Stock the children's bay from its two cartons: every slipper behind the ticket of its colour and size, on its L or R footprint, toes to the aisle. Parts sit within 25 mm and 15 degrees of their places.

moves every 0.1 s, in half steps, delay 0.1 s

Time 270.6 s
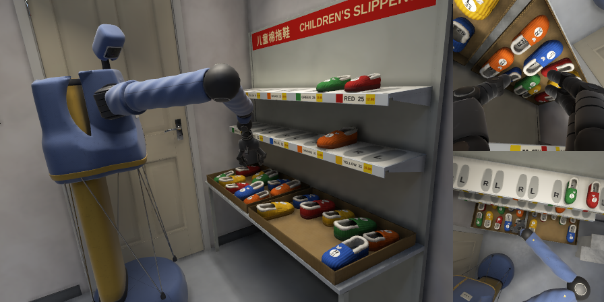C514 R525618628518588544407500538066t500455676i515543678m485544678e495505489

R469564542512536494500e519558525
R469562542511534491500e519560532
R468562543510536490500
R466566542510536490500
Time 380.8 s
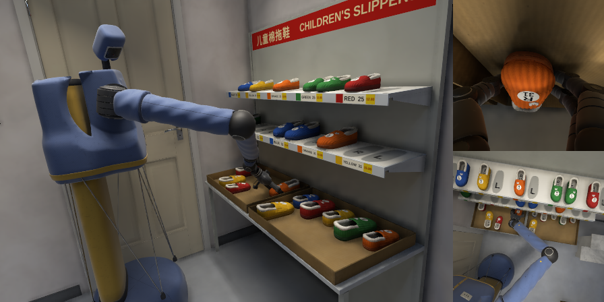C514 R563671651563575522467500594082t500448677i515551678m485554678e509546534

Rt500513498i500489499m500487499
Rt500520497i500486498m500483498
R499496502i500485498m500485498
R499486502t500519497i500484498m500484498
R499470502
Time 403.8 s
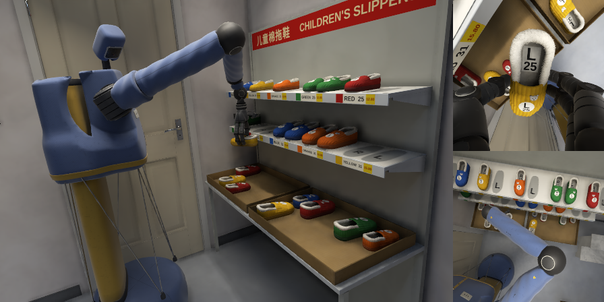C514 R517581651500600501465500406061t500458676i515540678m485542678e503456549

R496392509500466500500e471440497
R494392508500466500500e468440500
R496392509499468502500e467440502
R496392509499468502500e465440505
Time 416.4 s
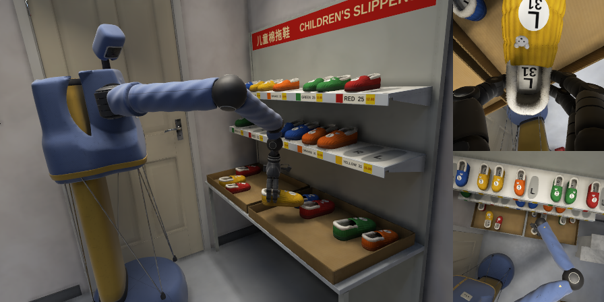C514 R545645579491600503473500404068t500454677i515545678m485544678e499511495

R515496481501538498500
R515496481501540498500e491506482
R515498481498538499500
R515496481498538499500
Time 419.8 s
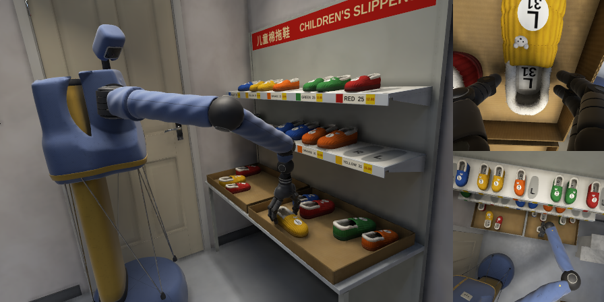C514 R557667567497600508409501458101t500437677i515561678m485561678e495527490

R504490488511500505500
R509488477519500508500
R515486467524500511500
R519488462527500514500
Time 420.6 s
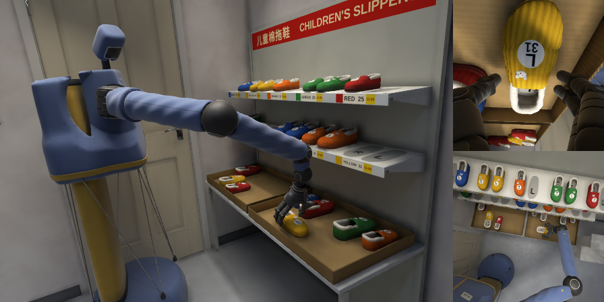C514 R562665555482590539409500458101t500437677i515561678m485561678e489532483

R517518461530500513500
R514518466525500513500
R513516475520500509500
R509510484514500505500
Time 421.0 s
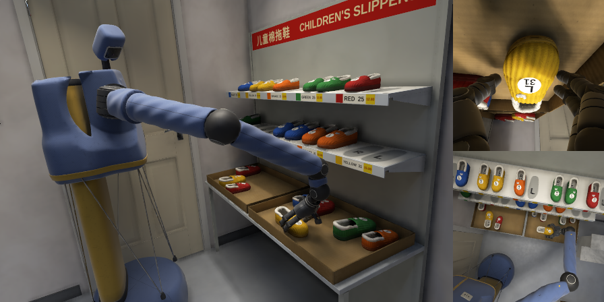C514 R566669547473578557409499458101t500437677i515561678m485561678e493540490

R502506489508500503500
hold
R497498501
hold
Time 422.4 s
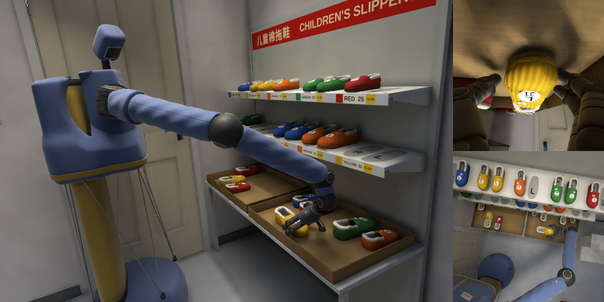C514 R567671545471574560409500457101t500437677i515561678m485561678e494542492

Ri500488500
Rt500508500i500488500m500488500
Rt500493500i500499500m500500499
Rt500500499i500496500m500496500
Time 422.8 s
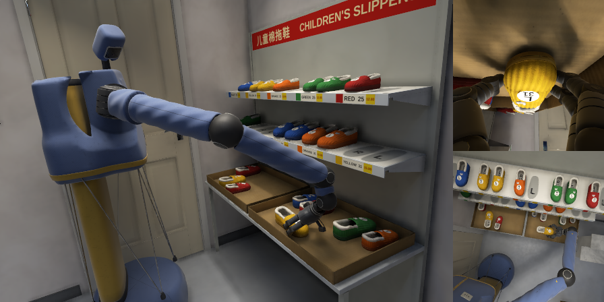C514 R567671545471574560410500457082t500446677i515550678m485551678e494542492

Rt500509499i500492499m500492499
Rt500519498i500484498m500484498
R497494501
R497484501t500519498i500483498m500483498
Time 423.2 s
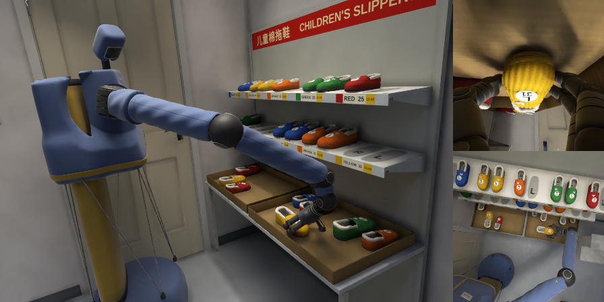C514 R567671545471574560410500457079t500446676i515548678m485548678e494542492

R496468502
R496446502
R497430501
R498422499
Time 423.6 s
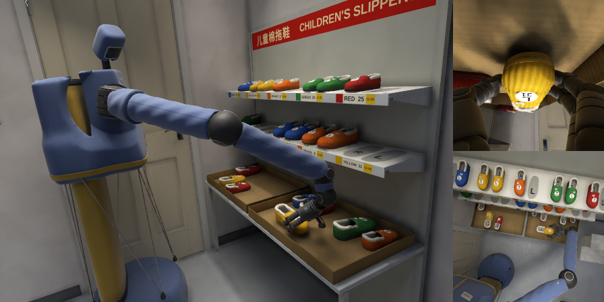C514 R567663545472575560409500458079t500446676i515547678m485548678e492535487

R497426501502500501500
R497442501
R498460503
R496478502
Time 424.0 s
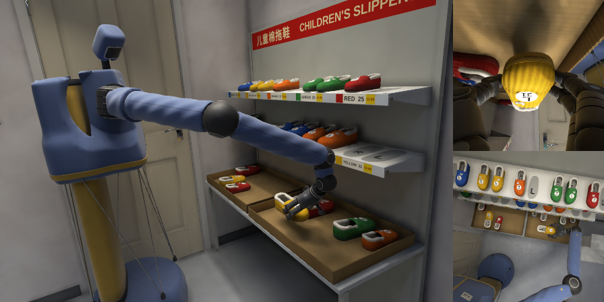C514 R567650545472574561409500458079t500446676i515547678m485548678e490529483

hold
hold
hold
R500486493500506500500
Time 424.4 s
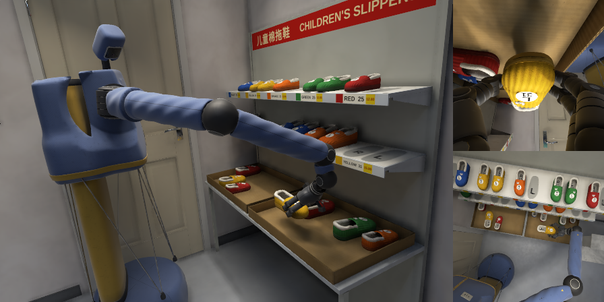C514 R567648545471574561409500458079t500446676i515547678m485548678e490528483

R501474481500514500500
R501456467500522500500
R502444458500530500500
R504434452501536498500
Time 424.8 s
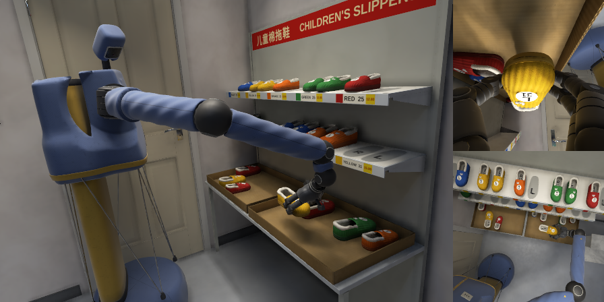C514 R568641539481574564404499472079t500446676i515547678m485548678e481526471

R506430449501538498500
R506430449502538501500
R508432450502538501500
R508432450501538498500
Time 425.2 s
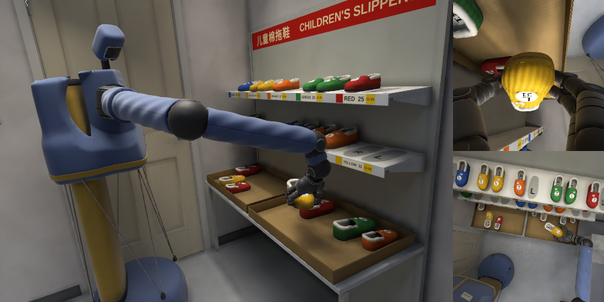C514 R571626528500574567400499501079t500446676i515547678m485548678e464523454

R506430449501538498500
R506430449502538501500
R506430449502538501500
R508430450501538498500
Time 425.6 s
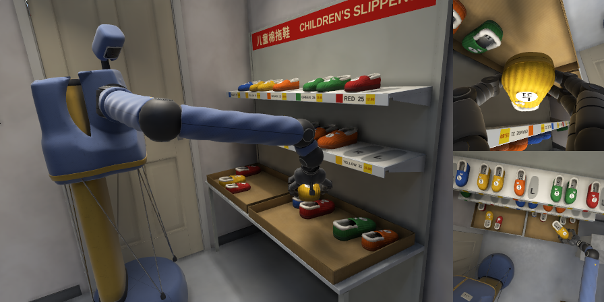C514 R573612516519574564404499529079t500446676i515547678m485548678e449520443

R508430450501538498500
R507430451500538500500
R507430451500538500500
R508430450500538500500
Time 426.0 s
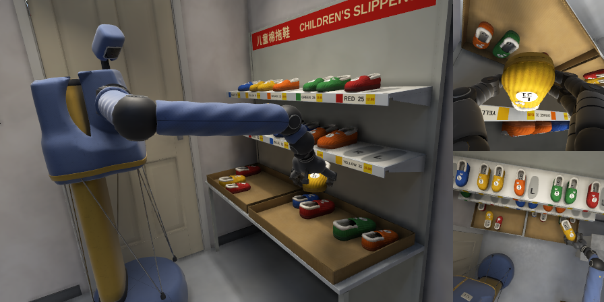C514 R576598504537574556417499555079t500446676i515547678m485548678e436516435

R508430450500538500500
R509430452499538497500
R507430451499538497500
R507430451500538500500
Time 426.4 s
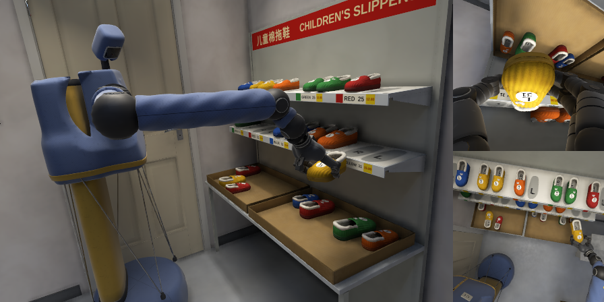C514 R578583493552574543436500577079t500446676i515547678m485548678e426513431

R511434456500536500500
R527446472500530500500
R546458490500522500500
R567480515498512499500
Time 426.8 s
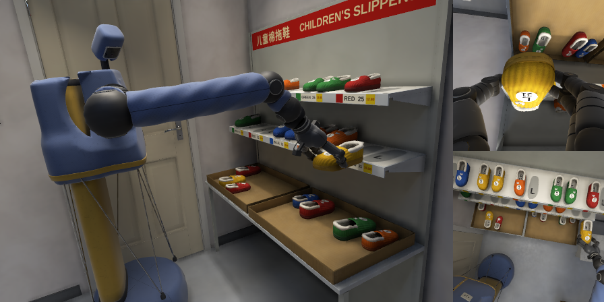C514 R584572486559574531455499589079t500446676i515547678m485548678e428512432

R587494536498506499500
R595502546
R595502549
R595502549e595492556
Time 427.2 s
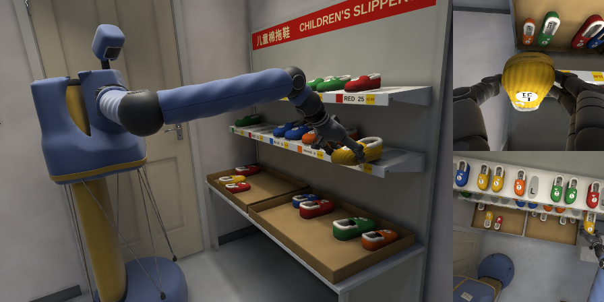C514 R605572493560574529457499590079t500446676i515547678m485548678e447515441

R596502551e595484563
R601498550
R597504550
R579508540
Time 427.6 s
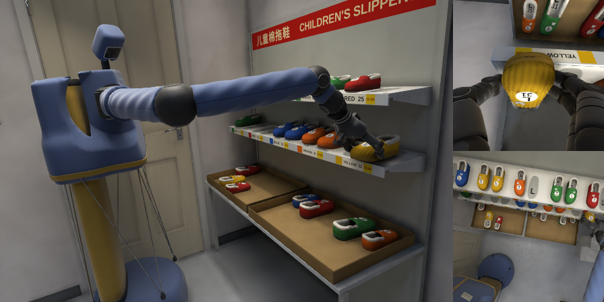C514 R626574503560575530457498590079t500446676i515547678m485548678e467513456

R562512533
R538512522
R520512514
R505506506
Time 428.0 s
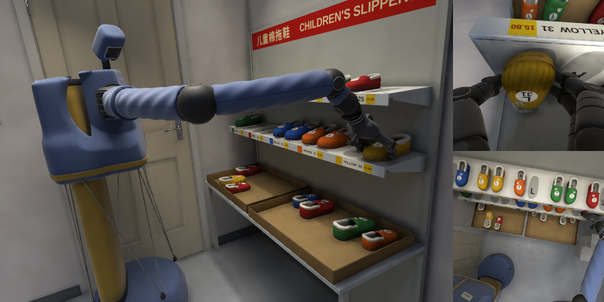C514 R636577508560574530457499590079t500446676i515547678m485548677e476514464

R501504503
hold
hold
Rt500515499i500489499m500488499
Rt500505500i500496500m500496500
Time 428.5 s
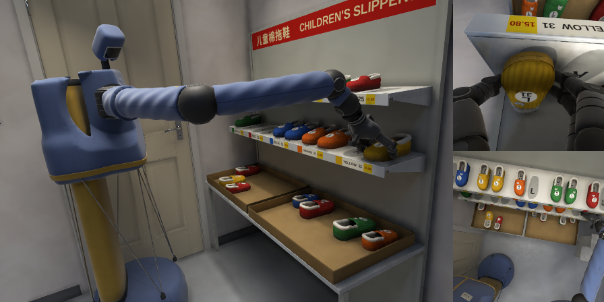C514 R636577509560574530457498590080t500445676i515547678m485548677e476514464

Rt500499500i500501500m500501500
Rt500498500i500502500m500502500
Rt500498500i500503500m500503500
Rt500498500
Ri500503501m500502500
Ri500504501
R494502501
R482500495i500504501
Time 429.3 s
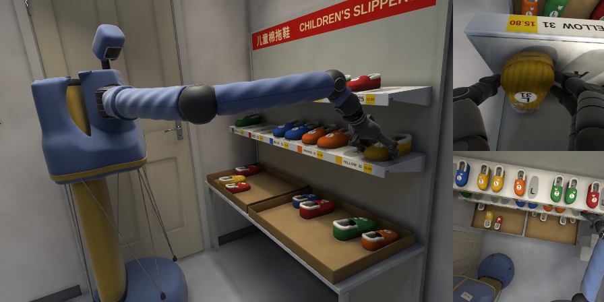C514 R637577509560574530457498590086t500442676i515549677m485551677e476514464

R463498487t500502500i500505501
R436496473
R416492464
R404488460i500501500
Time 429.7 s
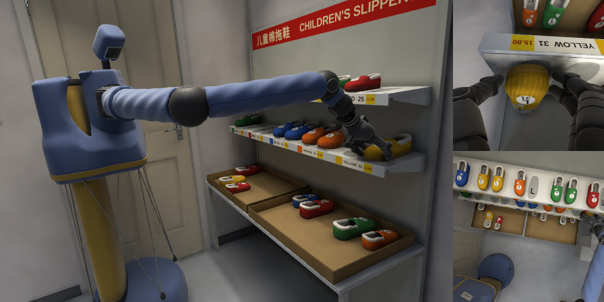C514 R625577503561574529458499591087t500443676i515553678m485551677e465515454

R402488466t500501500i500502499m500503500
R410496486499490502500i500501499
R423508513499482504500m500502501e459496472
R439518546498472506500e486496493
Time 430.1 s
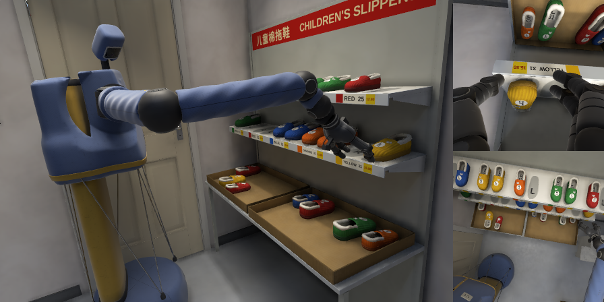C514 R607576500559574532453500588088t500444676i515554678m485554678e451514444

R446526567498466506500
R447532580497462505500i500500501
R445532583497460505500
R443530582497460505500
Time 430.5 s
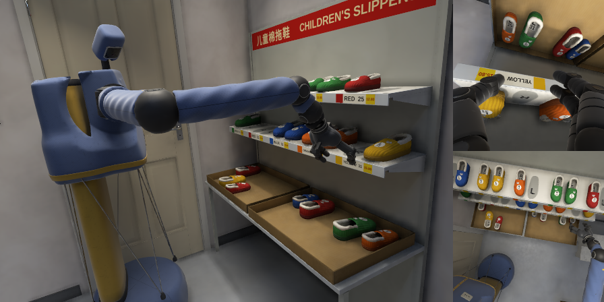C514 R596583516546577543432500573088t500444676i515554678m485554678e451515444

R443530582497462505500
R446530582497462505500
R447530585497460505500e532502524
R448530583497460505500e537500528
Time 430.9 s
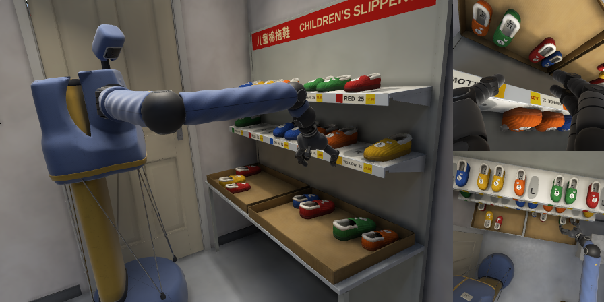C514 R584591534530580552414500550088t500444676i515554678m485554678e456516447

R446528582495462504500e537504528
R445532583495462504500e542504531
R448530583496462502500
R448528583496462502500
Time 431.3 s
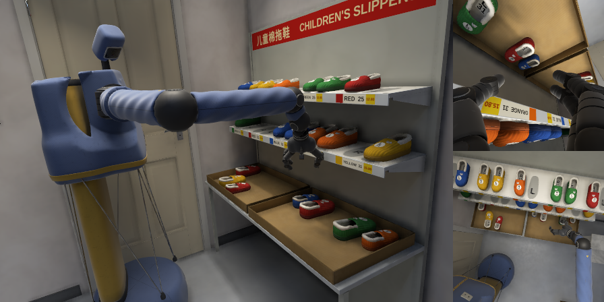C514 R573598552514582555403500524088t500444676i515554678m485554678e464516453

R446532582495462504500
R448530583494462501500
R448530583494462501500
R445530583494462501500
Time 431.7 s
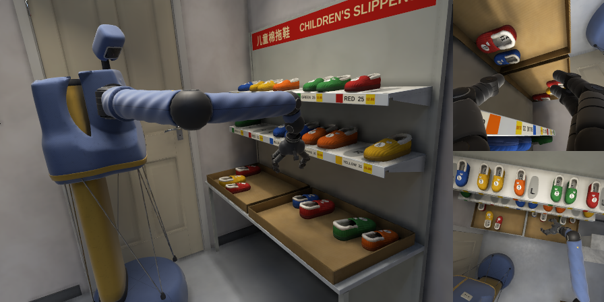C514 R561606569497585553400499496088t500444676i515554678m485554678e473518462

R447530585494462501500e551504557
R447530585496462499500e552500558
R447528585496462499500
R445530583494462498500
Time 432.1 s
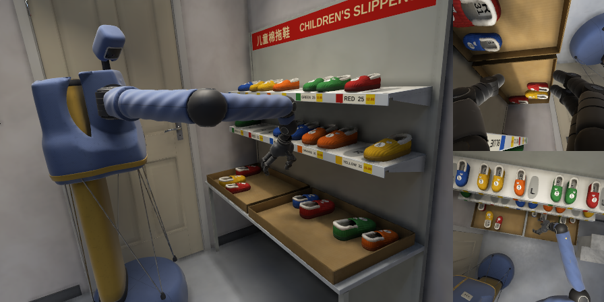C514 R549613588483587547405499468088t500444676i515554678m485554678e484518474

R445532583494462498500
R447530585496464499500
R447530585497464498500
R445530583495462497500e551506584
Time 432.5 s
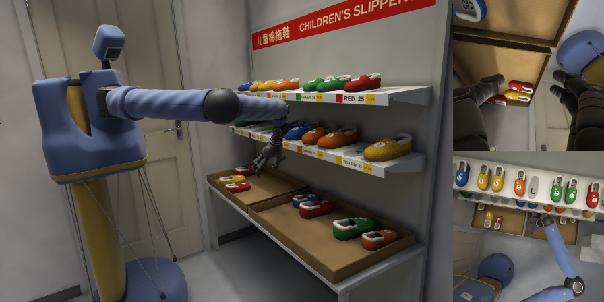C514 R538621605473589538418499443088t500444676i515554678m485554678e495520489

R444530585495462497500e551504591
R445530586497462498500e548502596
R448532583498462496500e543506596
R447532585496462495500
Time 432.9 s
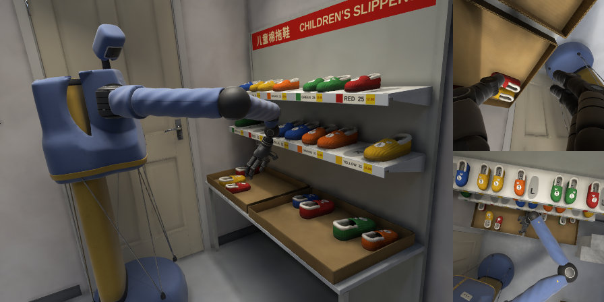C514 R526628624466590526438499422088t500444676i515554678m485554678e505520509

R445530583496464495500
R444528585498464496500
R444530585498462496500
R444532585499462494500
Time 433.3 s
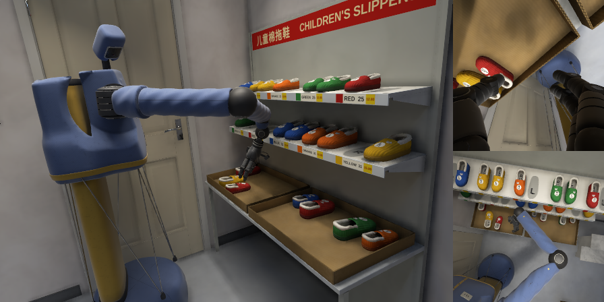C514 R515636641463592514462498408088t500444676i515554678m485554678e512523532

R445530583499462494500
R447530585499464494500e515502620
R448528586499464494500e511474632
R451526588499462494500e503476636
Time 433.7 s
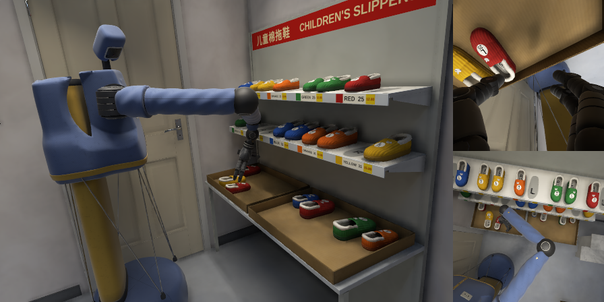C514 R503643660464593502489498401088t500444676i515554678m485554678e515522558

R456524589502462494500e496488629
R456526589502464494500
R462524590502464494500
R463524593502462494500
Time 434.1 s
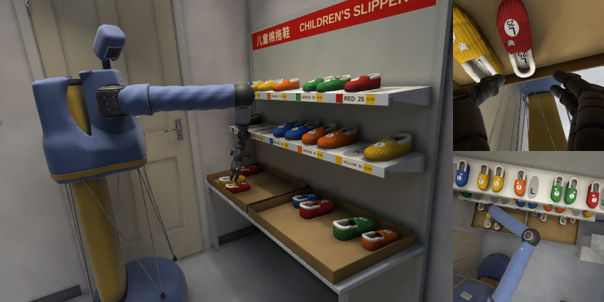C514 R495649679468594493517499402088t500444676i515554678m485554678e513521587

R465520593502462494500
R468518589502466494500
R472518583503468495500
R479514563503476495500
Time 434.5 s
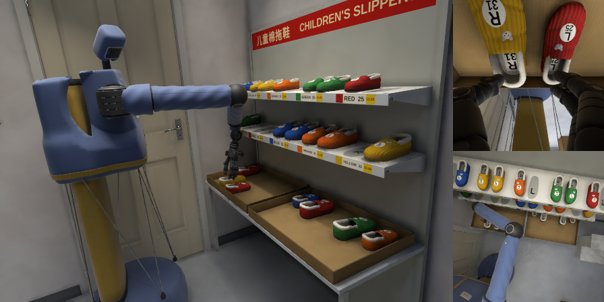C514 R488654698474595486543499410088t500444676i515554678m485554678e506521612

R486506541502484497500
R492502519501492498500
hold
hold
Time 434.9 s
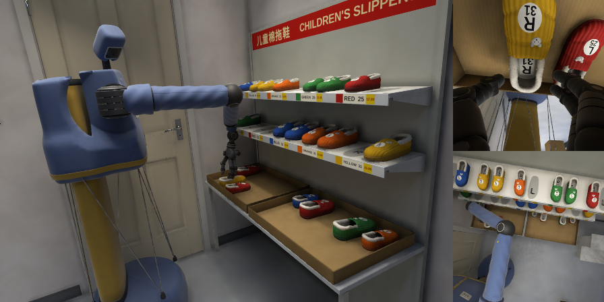C514 R486655703476596485550499413088t500444676i515554678m485554678e503521620

hold
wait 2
R500498500
hold
hold
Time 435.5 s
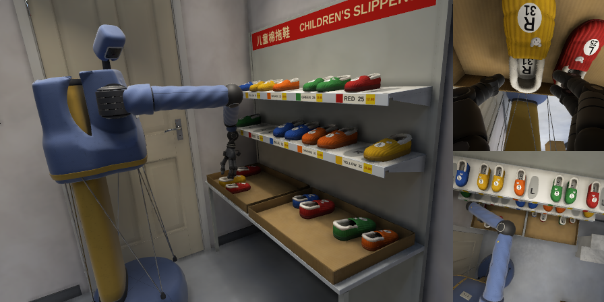C514 R487655703476596485549499413088t500444676i515554678m485554678e503521619

hold
R492508502t500499500i500502500m500502500
R488522504501500498500
R485538504
R488546504
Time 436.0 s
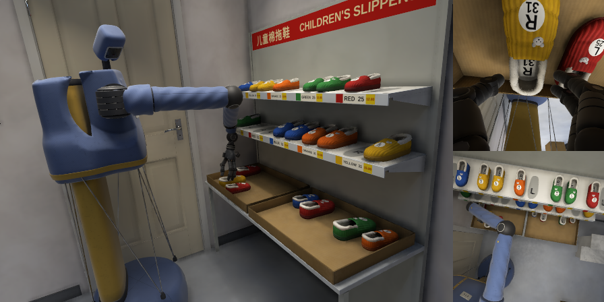C514 R485660703476596486549499413090t500443676i515556678m485555678e502525620

R491542503
R496530502
R499514502
hold
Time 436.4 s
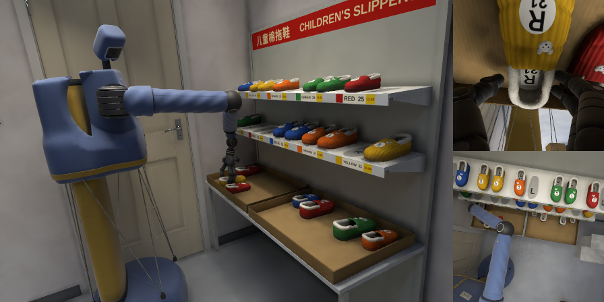C514 R484667704476596486549499413090t500443676i515556678m485556678e501530622

hold
hold
Rt500509500i500492500m500492500
Rt500512500i500488500m500488500
Rt500512500i500489500m500488500
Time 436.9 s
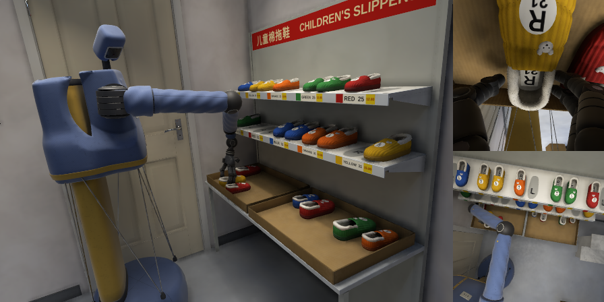C514 R484667704477596486549499413077t500450676i515550678m485550678e501530622

Rt500512500i500494500m500488500
Rt500501500i500499500m500499500
Rt500506499i500494499m500496499
Rt500513498i500489498m500490498
Rt500519496i500485497m500486497
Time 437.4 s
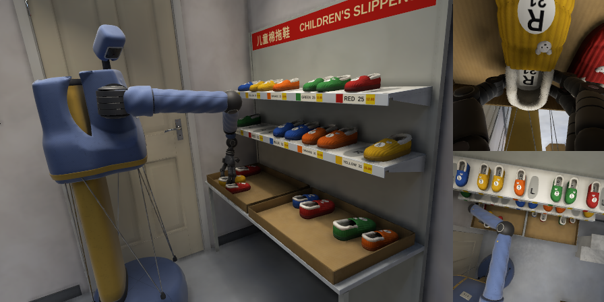C514 R484667704476596486549499413069t500454677i515546678m485545678e501530621

R498490499i500486498
R498478499t500519496i500485498m500485498
R499460502
R499440502
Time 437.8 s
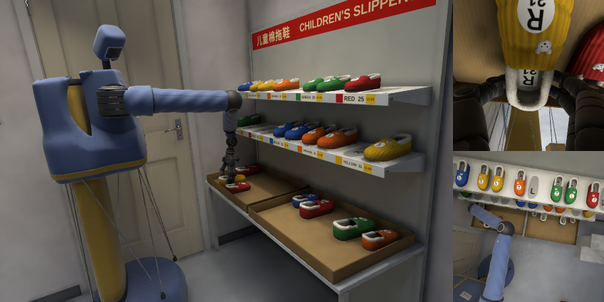C514 R484663704477596486549499413068t500455676i515546678m485544678e502527620

R499426502
R499422502
R500432500
R497452501
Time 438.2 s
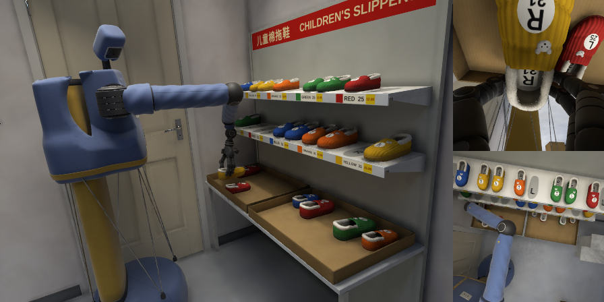C514 R484648704477596486549499413068t500455676i515546678m485544678e504517618

R497472501
hold
hold
hold
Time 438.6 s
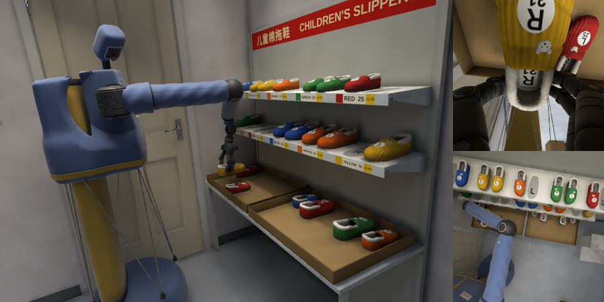C514 R484645704476596486549499413068t500455676i515546678m485544678e504515617

hold
R505496486500506500500
R515498467500512500500
R531498441502522501500
R542498422502532501500
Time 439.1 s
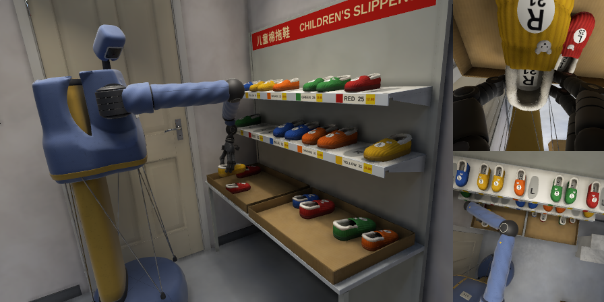C514 R487645699476596487544499410068t500455676i515546678m485544678e508516608

R549498408500536500500
R550500403500538500500e528506378
R550500403500538500500
R550498403500538500500
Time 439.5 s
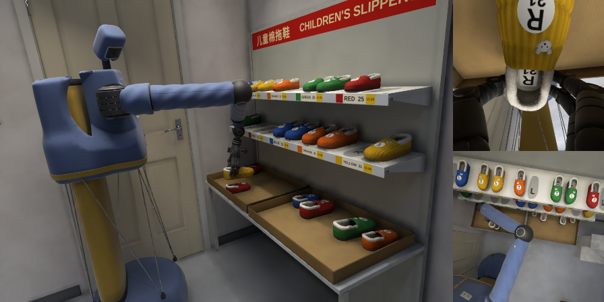C514 R498645679473596495518500402068t500455676i515546678m485544678e514517581

R549498405500538500500
R553498403497540501500
R551498401497540501500
R551498401500538500500
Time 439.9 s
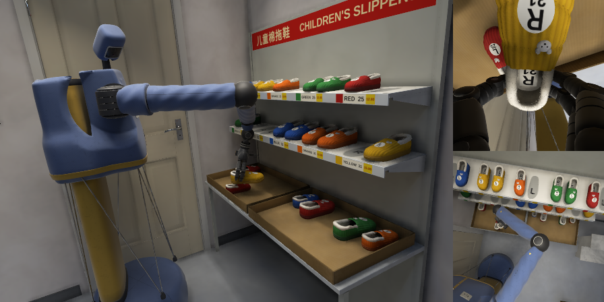C514 R509645658472596503488500401068t500455676i515546678m485544678e515519554

R549498405500538500500
R551500404498538499500e482504393
R551498404498538499500e480502399
R550496403500538500500e477506399
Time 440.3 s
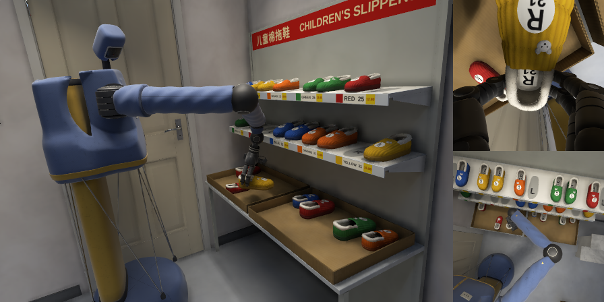C514 R521646637474596511460500408067t500455676i515546678m485544678e511520529

R548498402500538500500e470504399
R549500405498538499500
R550498406498538499500
R550498403498540499500
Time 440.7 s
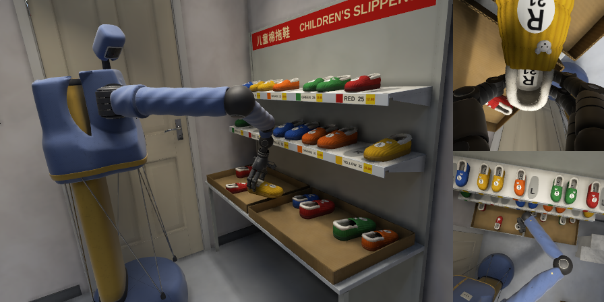C514 R532646616478596518436500423067t500455676i515546678m485544678e505521508

R550496403498540499500
R549498405500538500500
R545504414500534500500e469504442
R537516428498528499500
